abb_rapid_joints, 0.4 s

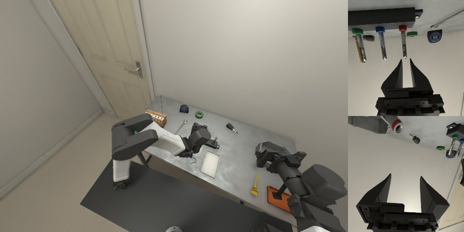R joints -6 -47 156 -2 74 -9, 356 -292 202, 94 17 -29, -20 98 -8, 75. L joints 51 20 127 -32 135 19, 440 13 111, 95 -4 -30, 4 100 -2, 20. Camera 27 26 703, 61 22 -76, 34 -94 0
T_ROB_R: MoveAbsJ [-5.9,-47.1,156.4,-1.9,74.5,-9.3], vmax, fine, tool0;
T_ROB_R: g_MoveTo 75.0;
T_ROB_L: MoveAbsJ [50.5,20.3,126.6,-32.0,135.4,19.4], vmax, fine, tool0;
T_ROB_L: g_MoveTo 19.9;

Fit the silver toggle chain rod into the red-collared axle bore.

T_ROB_L: MoveAbsJ [53.8,15.0,128.3,-25.8,138.1,21.2], vmax, fine, tool0;
